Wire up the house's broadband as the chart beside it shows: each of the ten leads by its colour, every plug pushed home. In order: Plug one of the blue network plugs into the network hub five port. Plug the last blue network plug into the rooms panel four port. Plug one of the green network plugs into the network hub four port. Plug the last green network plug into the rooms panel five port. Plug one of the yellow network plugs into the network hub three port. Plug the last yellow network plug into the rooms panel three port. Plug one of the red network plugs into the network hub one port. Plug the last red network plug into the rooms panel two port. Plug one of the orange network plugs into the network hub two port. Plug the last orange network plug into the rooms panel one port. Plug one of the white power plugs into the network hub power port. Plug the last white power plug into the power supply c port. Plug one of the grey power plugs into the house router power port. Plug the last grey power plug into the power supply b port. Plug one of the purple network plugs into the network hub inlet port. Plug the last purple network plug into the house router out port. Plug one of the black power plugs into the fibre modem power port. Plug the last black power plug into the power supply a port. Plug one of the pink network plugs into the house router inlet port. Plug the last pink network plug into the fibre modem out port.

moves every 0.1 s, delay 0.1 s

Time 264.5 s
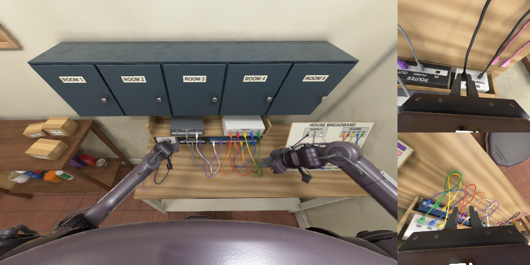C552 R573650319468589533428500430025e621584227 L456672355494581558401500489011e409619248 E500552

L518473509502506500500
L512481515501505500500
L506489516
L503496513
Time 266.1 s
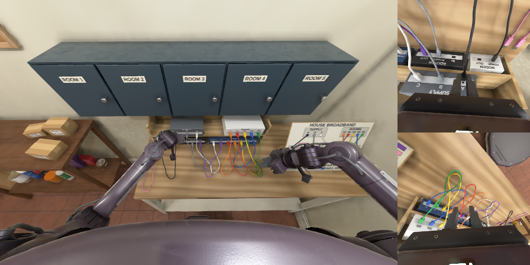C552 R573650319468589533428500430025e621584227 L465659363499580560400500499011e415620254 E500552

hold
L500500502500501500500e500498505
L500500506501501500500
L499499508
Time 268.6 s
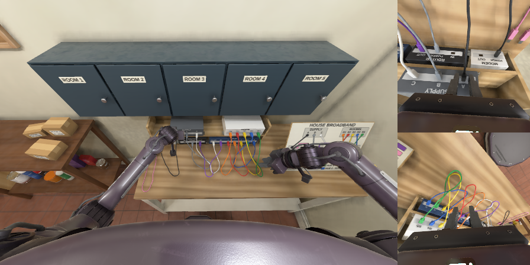C552 R573650319468589532428500430025e621584227 L465660368500580560400499500022e418620258 E500552

hold
L497489492
L494479485501500500506
L486480482502499500500
L478488483503499500500
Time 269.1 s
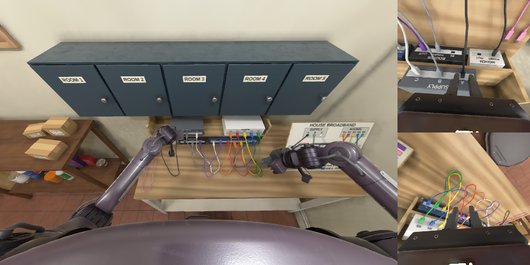C552 R573650319468589532428500430025e621584227 L464655365500580560400500500022e416620255 E500552

L470498484505500500500
L465507485506500499500
L463516486506500499500
L463523487506500500500
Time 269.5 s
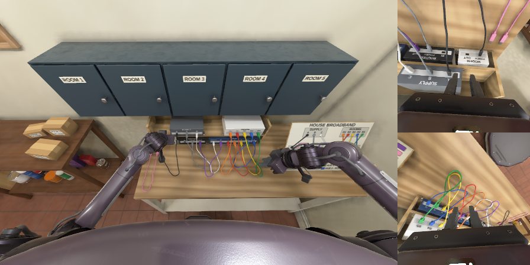C552 R573650319468589533428500430025e621584227 L450655358500575566400500500028e404618241 E500552

L466528488506500500500
L469530488505500500500
L474529490504500500500
L479526492503499500500e492494492
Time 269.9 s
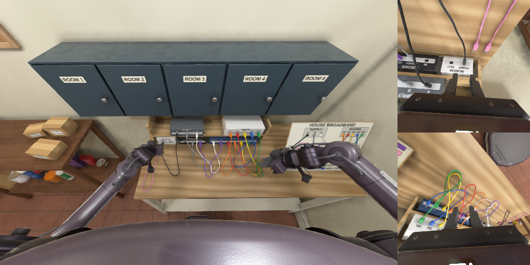C552 R574650320468589533428500430025e621584228 L437666353500570572400500500028e398614234 E500552

L486519494502499500500
L491512496502500500500
L496506497
hold
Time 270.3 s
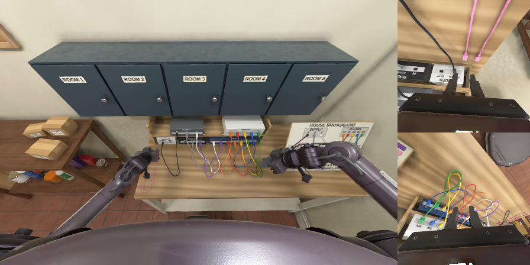C552 R574650320468589533428500430025e621584228 L431674351500567574400500499028e395612231 E500552

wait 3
L500500500
hold
L500499499
L500499499
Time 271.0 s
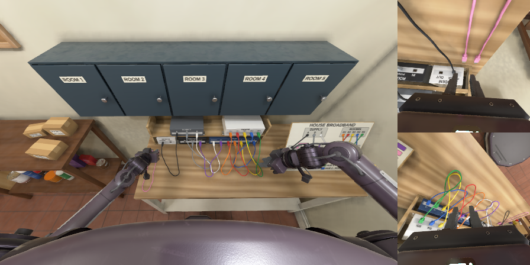C552 R574650320468589533428500430025e621584228 L431675351500567574400500499028e395612231 E500552

hold
L500502500
L500512505500501500500
L500522511
L500525512500501500500
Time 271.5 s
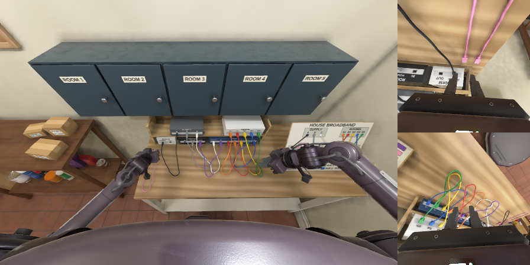C552 R574650320468589533428500430025e621584228 L431677352500567574400500500028e396613232 E500552

L500524509500501500500
L499520505
L500515501
L500510499
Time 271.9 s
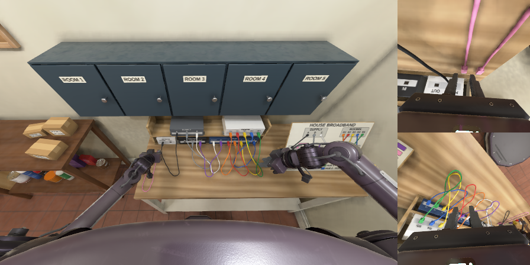C552 R574650319468589533428500430025e621584227 L431688356501567574400500501028e401616237 E500552

L499506499
L499503499
hold
hold
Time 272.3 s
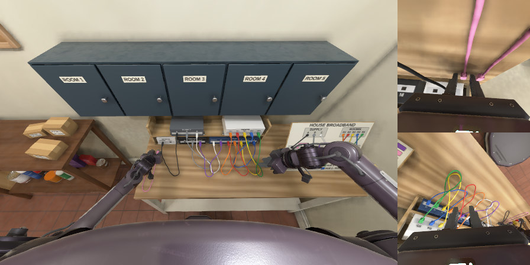C552 R573650319468589533428500430025e621584227 L431691357501567574400500501028e403617238 E500552

L500499499500500500472
hold
hold
hold
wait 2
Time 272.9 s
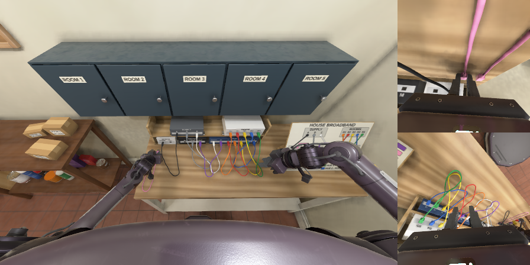C552 R574650319468589533428500430025e621584227 L431691356501567574400500501014e403617238 E500552

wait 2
L500484498
L502468495
L506460491
L510460487e486491489
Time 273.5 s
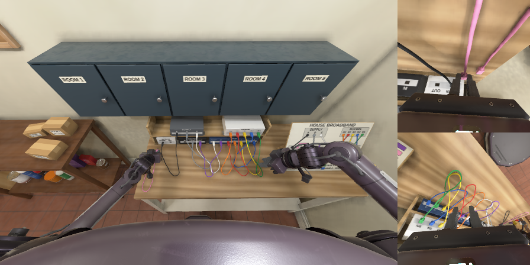C552 R574650319468589533428500430025e621584227 L431684356501567574400500501014e400616235 E500552

L516458486e488492491
L523458486e494495494
L529460490500499500500
L533463495
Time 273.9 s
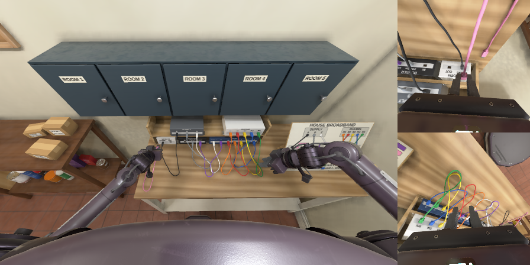C552 R574650320468589533429500430025e621584228 L438666350501567574400500501014e396612231 E500552

L538469500
L542476505499499500500
L544486510
L544495514e520508539
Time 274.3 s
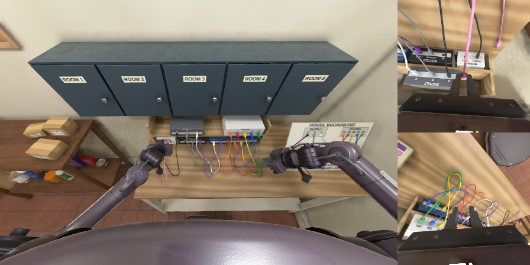C552 R574650320468589533428500430025e621584228 L455653350500568574400500500014e401616237 E500552

L538505514
L529513512
L519523507
L510531504
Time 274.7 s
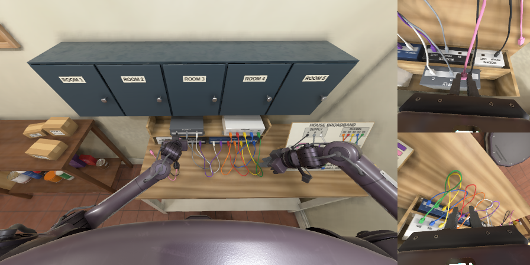C552 R573650319468589532428500430025e621584227 L471655356499568573400500499014e409619251 E500552

L503536502
L500537501
L499535502
L500531504
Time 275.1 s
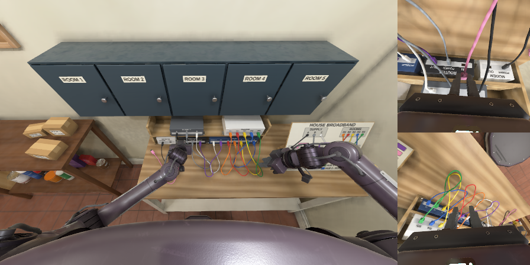C552 R573650319468589533428500430025e621584227 L474670358499568573400500499014e415621252 E500552

L500523506
L500516507
L499509506
L499504504
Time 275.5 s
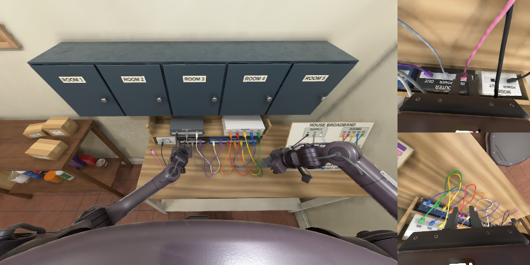C552 R573650319468589533428500430025e621584227 L475681361500568573400500500014e419622253 E500552

hold
hold
hold
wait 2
L499500499
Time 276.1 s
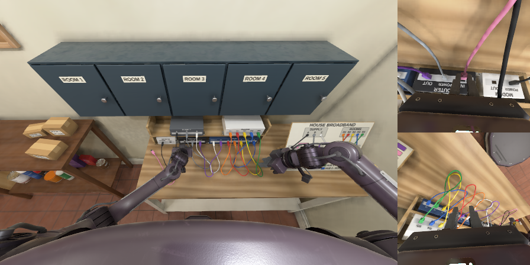C552 R573650319468589533428500430025e621584227 L474682362500568573400500500014e420622254 E500552

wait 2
L499499499
hold
L499499500
L500499503
L500498507499500499500
L500498508
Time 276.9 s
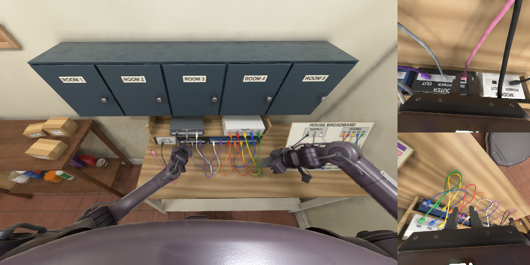C552 R573650319468589533428500430025e621584227 L475682363500568573400500500014e421622254 E500552

L499499507
L499499507
L499499508
L499499509
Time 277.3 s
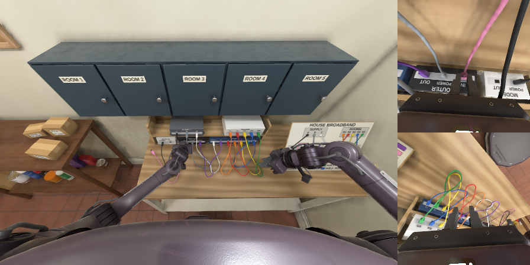C552 R573650319468589533428500430025e621584228 L475682367500569573400501499014e423622257 E500552

L499499510
L499499510e503497509
L499499511e502497509
L499499509501500500500
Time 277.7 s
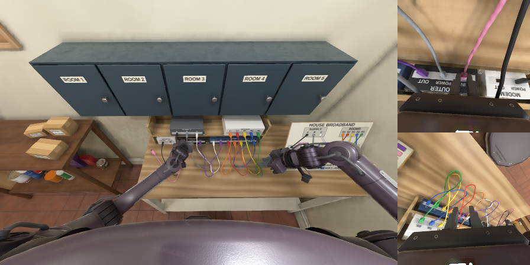C552 R573650320468589533428500430025e621584229 L475682369500569572400500500014e423622259 E500552

hold
L499499505
L499499504
hold
L499499504
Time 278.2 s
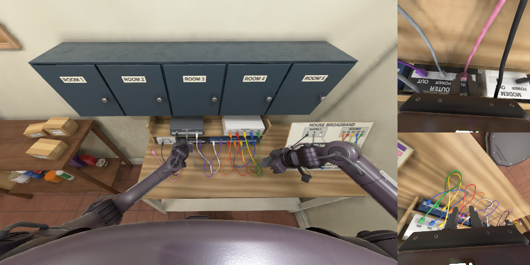C552 R573650320468589533428500430025e621584228 L475682369500569572400500499014e423621260 E500552

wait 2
L499499501
L499499499500500500514
L499499498500500500511
hold
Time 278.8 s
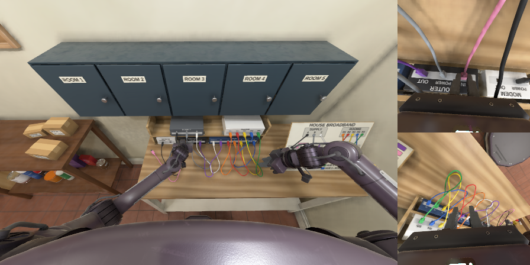C552 R573650320468589532428500430025e621584228 L475682369499569573400500499014e423621259 E500552

hold
hold
hold
hold
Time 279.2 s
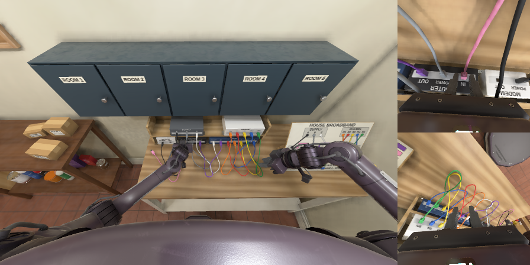C552 R573650319468589533428500430025e621584227 L475682368500569573400500499025e423621259 E500552

hold
hold
L500488487
L500476476
L499469475
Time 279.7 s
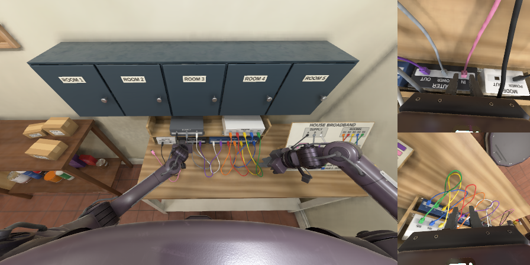C552 R573650319468589532428500430025e621584227 L475679364500569573400500499025e421621257 E500552

L499466479
L499464483
L500462487
L499461489
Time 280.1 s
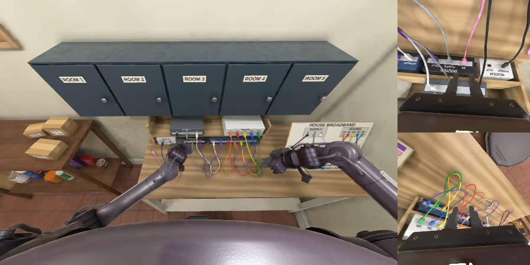C552 R573650319468589533428500430025e621584227 L475664356500569573400500500025e414620252 E500552

L497461490500499500500e488493505
L491466492500496500500e488492508
L483474495501493500503e488492510
L474487498501490500500e486491510
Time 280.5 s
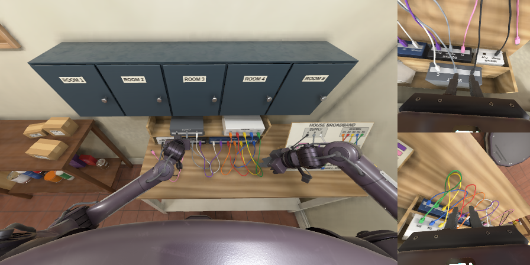C552 R573650319468589533428500430025e621584227 L472648353497569573400500496025e408617254 E500552

L465497500501486500500
L459509500500483500500
L455518500500481500500
L454524500501481501500
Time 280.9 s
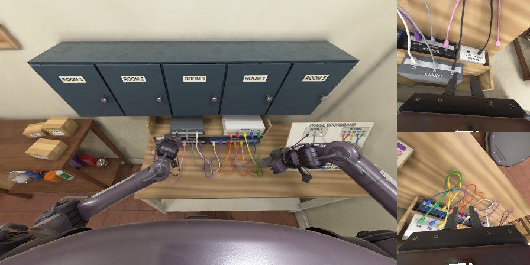C552 R573650319468589533428500430025e621584227 L457649353481568570403500474028e402613257 E500552

L455528500501482501500
L457532499501482500500
L460534498501483500500
L466533499501486500500
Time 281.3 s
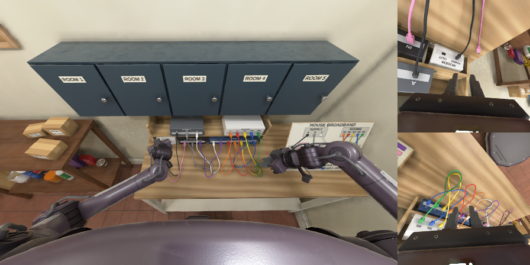C552 R573650319468589533428500430025e621584227 L438662353462567564414501448028e401612257 E500552

L473530499500489500500
L481522499500492500500
L488513498500495500500
L494506498
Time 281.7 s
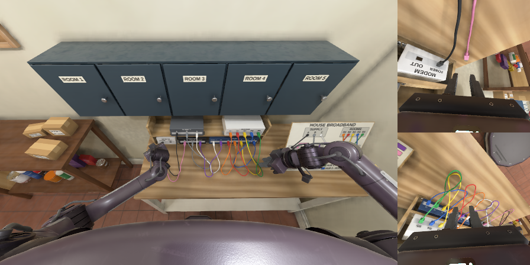C552 R573650319468589533428500430025e621584227 L427674353453567557423501436028e406616254 E500552

hold
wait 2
L499499500
L498501501
L495512504
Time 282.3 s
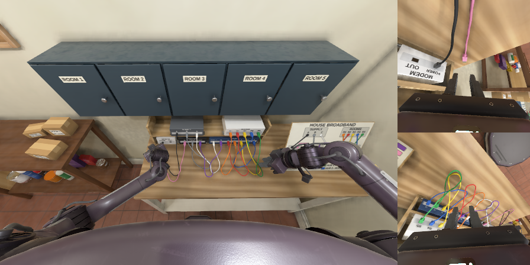C552 R573650319468589533428500430025e621584227 L426675353452567557424501435028e406616254 E500552

L492523508
L492525509500499501500
L494523507e511503505
L496519503
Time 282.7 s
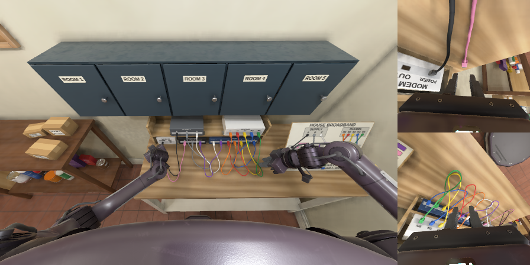C552 R573650319468589533428500430025e621584227 L424683356451567556424500435028e411618254 E500552

L497516500
L499511499
L499506499
L499502500
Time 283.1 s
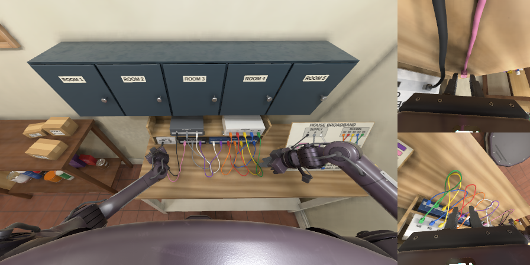C552 R573650319468589533428500430025e621584227 L423690357451567556424500434028e414619255 E500552

hold
hold
L500499499500500500472
hold
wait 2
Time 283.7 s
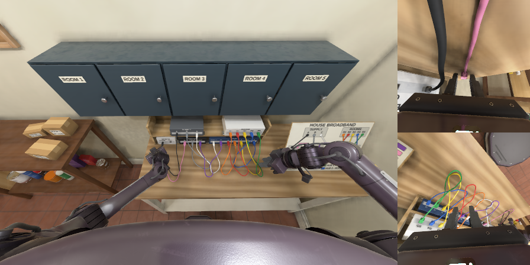C552 R573650319468589533428500430025e621584227 L423691357451567556424500435028e414619255 E500552

hold
hold
hold
hold
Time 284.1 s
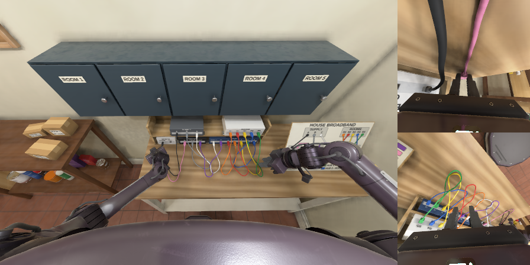C552 R573650319468589533428500430025e621584227 L423691357451567556424500435014e414619255 E500552

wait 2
L501485498500501499500
L503470496500503499500
L506464492500506500500
L511465488500509500500
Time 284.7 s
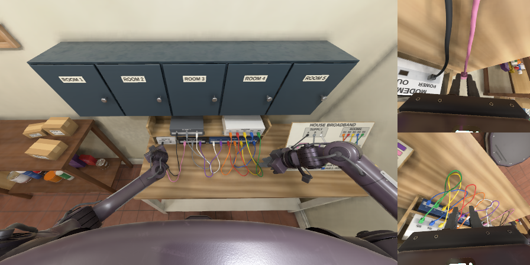C552 R573650319468589533428500430025e621584227 L424682356454567558422500437014e410618253 E500552

L517468488500513500500e476489489
L521473489500516500500
L523478494500517500500
L524483498500518500500
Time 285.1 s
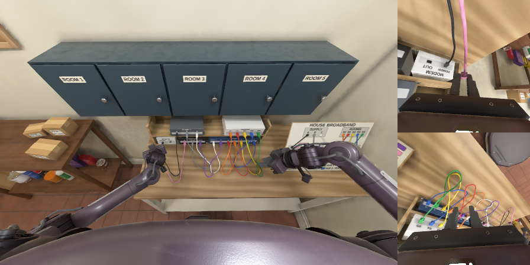C552 R574650319468589533428500430025e621584227 L434669352468567567410500457014e399613247 E500552

L525487502500518500500
L525492505500518499500
L523498510500518499500
L522504513500517499500
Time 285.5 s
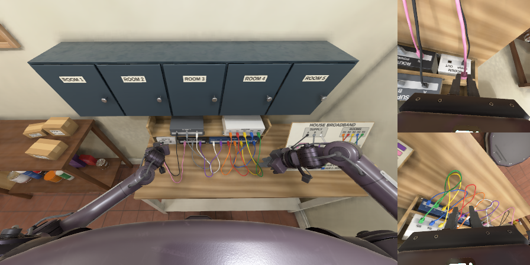C552 R573650320468589533428500430025e621584228 L443665354485567572402500480014e397613244 E500552

L518513515500513499500
L513520514500510500500
L507524510500506500500
L503525506500503500500
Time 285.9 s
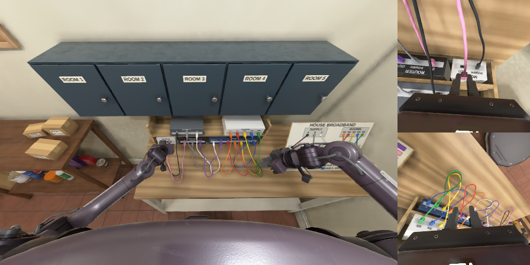C552 R573650319468589533428500430025e621584227 L450672360499568574400500498014e400615246 E500552

L501522503e507503507
L499517501e505501506
L499511501
L499506500
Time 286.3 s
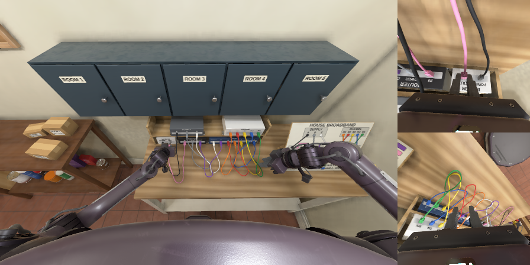C552 R573650319468589533428500430025e621584227 L451681362500568574400500500014e404616249 E500552

L499502499
hold
hold
L500499503
L500499508500499499500
